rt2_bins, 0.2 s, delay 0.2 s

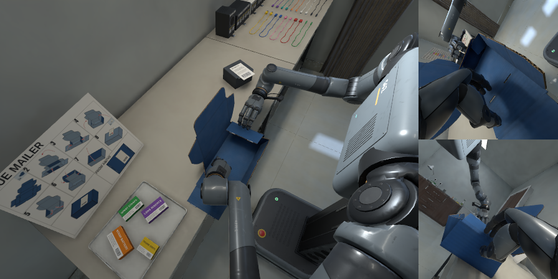R 422 -100 874, -1 72 -69, -2 69 72, 30, tips 17 24 123, 26 70 125, 6 71 125, -15 70 121. L 435 157 836, 41 -1 -91, 2 100 0, 60, tips 17 -4 124, 27 -80 125, 6 -81 125, -16 -81 121. Base. Camera 271 418 1565, 31 -45 -84, -85 -52 -4

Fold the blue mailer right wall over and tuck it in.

0 128 128 128 128 128 128 216 128 128 128 128 128 128 128 127 127 128 128 128 128 130 128 128 128 128 0 128 130 127 128 125 127 128 122 128 127 121 128 128 128 128
